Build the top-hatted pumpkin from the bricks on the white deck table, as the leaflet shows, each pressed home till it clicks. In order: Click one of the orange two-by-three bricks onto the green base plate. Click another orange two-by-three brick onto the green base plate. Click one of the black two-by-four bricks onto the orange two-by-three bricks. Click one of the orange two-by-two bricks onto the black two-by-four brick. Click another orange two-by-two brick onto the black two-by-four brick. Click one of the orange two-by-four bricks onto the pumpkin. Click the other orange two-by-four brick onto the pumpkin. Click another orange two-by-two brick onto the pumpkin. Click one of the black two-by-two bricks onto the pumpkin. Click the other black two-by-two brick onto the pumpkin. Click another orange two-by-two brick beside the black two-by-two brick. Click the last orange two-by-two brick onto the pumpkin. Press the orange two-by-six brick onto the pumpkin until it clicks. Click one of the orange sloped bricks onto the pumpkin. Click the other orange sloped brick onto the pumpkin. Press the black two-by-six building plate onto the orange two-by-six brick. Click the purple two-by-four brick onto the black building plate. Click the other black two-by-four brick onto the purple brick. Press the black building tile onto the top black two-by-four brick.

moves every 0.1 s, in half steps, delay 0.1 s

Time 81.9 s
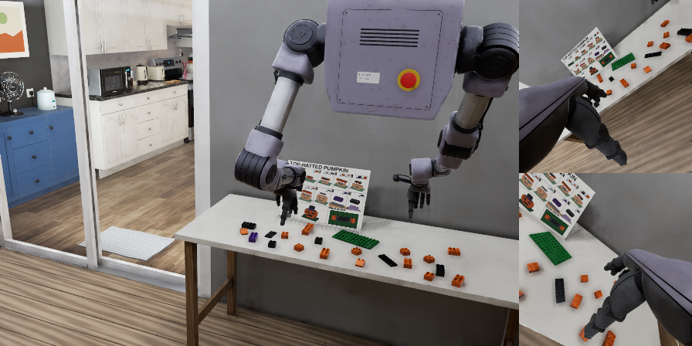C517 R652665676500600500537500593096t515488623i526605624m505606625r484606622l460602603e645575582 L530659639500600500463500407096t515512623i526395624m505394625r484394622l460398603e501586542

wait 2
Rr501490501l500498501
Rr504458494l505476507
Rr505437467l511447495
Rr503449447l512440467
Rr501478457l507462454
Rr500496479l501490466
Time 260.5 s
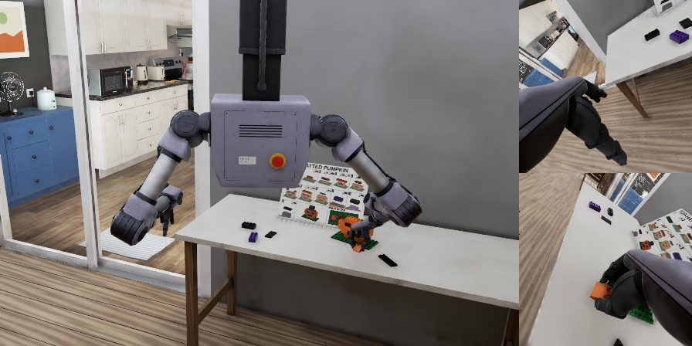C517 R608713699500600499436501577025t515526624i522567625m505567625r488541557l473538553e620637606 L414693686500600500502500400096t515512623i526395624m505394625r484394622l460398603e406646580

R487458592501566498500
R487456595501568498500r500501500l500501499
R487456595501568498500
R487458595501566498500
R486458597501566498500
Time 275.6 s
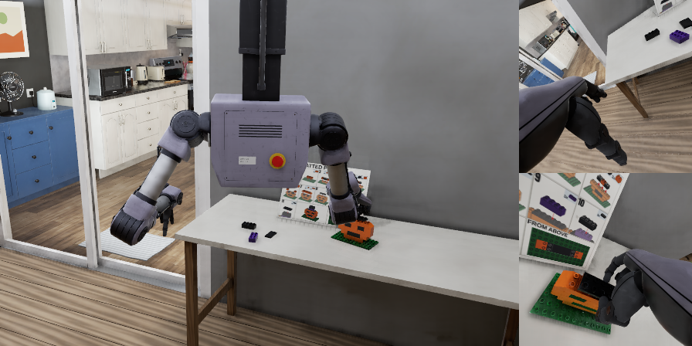C517 R615702743499600499575502566015t515525609i523566610m505545563r488543556l472541550e579655647 L414693686500600500502500400096t515512623i526395624m505394625r484394622l460398603e406646580

R500508500
R498508499
R498510496
R499514495
R499516495497500501500
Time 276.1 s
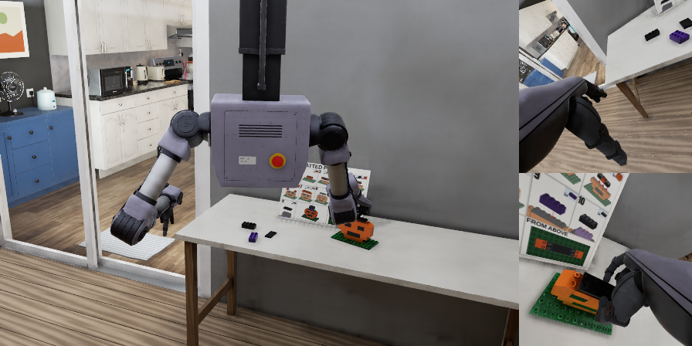C517 R615704743499600500575501566015t515525608i523566610m505545563r488543556l472541550e579655647 L414693686500600500502500400096t515512623i526395624m505394625r484394622l460398603e406646580

hold
R497514493
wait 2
R498508496
R498502499500500500500
R500496500
R500492500
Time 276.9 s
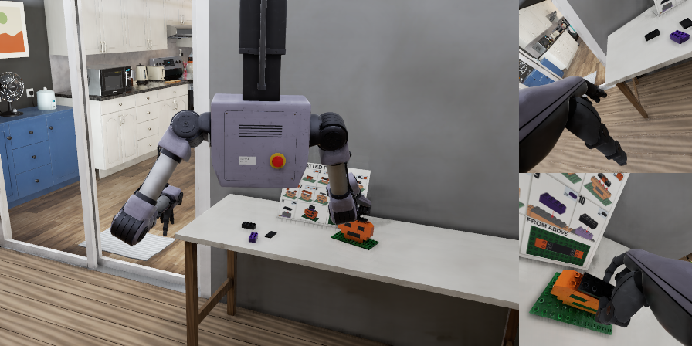C517 R615704743499600499575501566015t515525608i523565610m505545563r488543556l472541550e579655647 L414693686500600500502500400096t515512623i526395624m505394625r484394622l460398603e406646580

R500490500
R500494500
hold
hold
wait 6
R500504500
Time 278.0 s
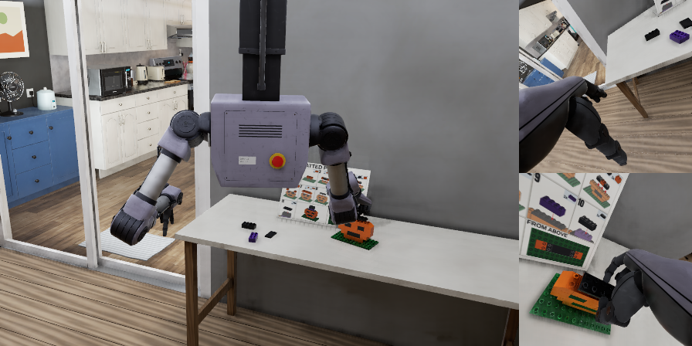C517 R615702743499600499575501566015t515525609i523565610m505545563r488543556l472541550e579655647 L414693686500600500502500400096t515512623i526395624m505394625r484394622l460398603e406646580

R499508502
R499508502497500501500
R500508500
R499510497
R499514495
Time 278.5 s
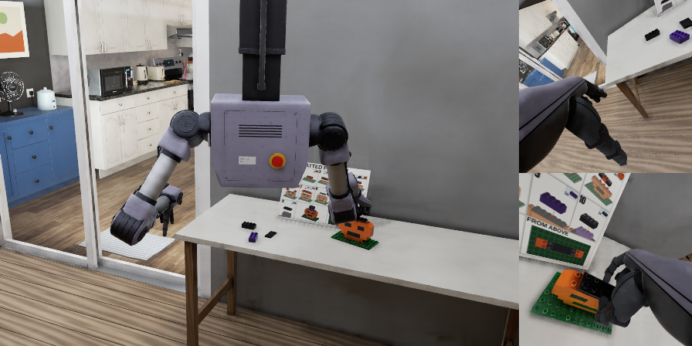C517 R615704743499600498575502566015t515525609i523565610m505545563r488543556l472541550e579655648 L414693686500600500502500400096t515512623i526395624m505394625r484394622l460398603e406646580

R497516493
hold
hold
R499508497t503516495i499485492
R500502500t501505499i500494498
R500500500500500500500t500499500i500501500
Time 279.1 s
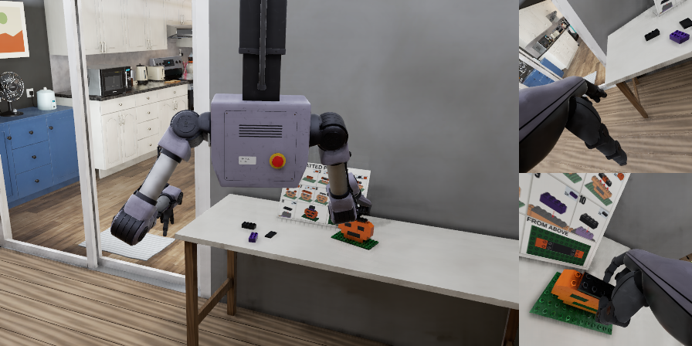C517 R615704743499600499575502566015t515525608i523565610m505545563r488543556l472541550e579655647 L414693686500600500502500400096t515512623i526395624m505394625r484394622l460398603e406646580

hold
Rt500499500
Rt500498500i500501500
Rt500496500i500503500
Rt500495500i500505500
Rt500497500i500505500m500499502r500499502l500499502
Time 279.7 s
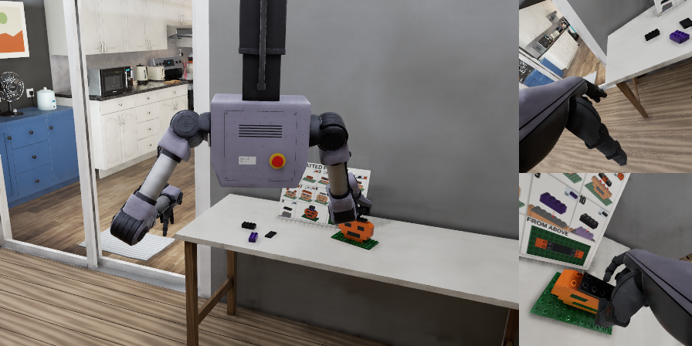C517 R615704743499600499575502566021t514521608i523568610m505545563r488543556l472541550e579655648 L414693686500600500502500400096t515512623i526395624m505394625r484394622l460398603e406646580

Rt501500500m500499506r500499505l501498505
Ri500501500r500497506l501497505
Rm500500506r500498506l500498505
R500492500t500501500m500500506r500499505l500499504
R500484500l500500503
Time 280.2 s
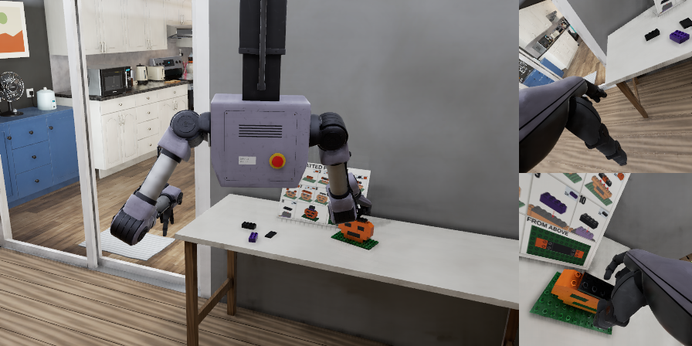C517 R615704743499600499575502566023t515520608i523572610m505544570r489540563l473537557e579655648 L414693686500600500502500400096t515512623i526395624m505394625r484394622l460398603e406646580

R503484499501500498500m500500503
R503490495r500500501l500500501
R503494495501500498500
hold
hold
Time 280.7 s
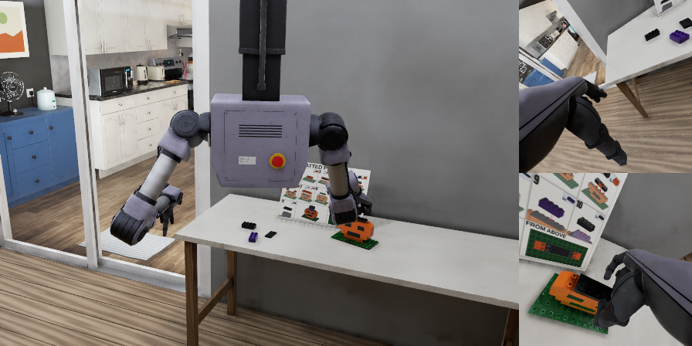C517 R615701743500600499575500566022t515521608i523572610m505544574r489540566l473537559e580655646 L414693686500600500502500400096t515512623i526395624m505394625r484394622l460398603e406646580

Rt500502500i500498500
Rt500505500i499494500
Rt500508500i499491500
Rt500510500i499490500
Ri499495500
Rt500505500i499494500
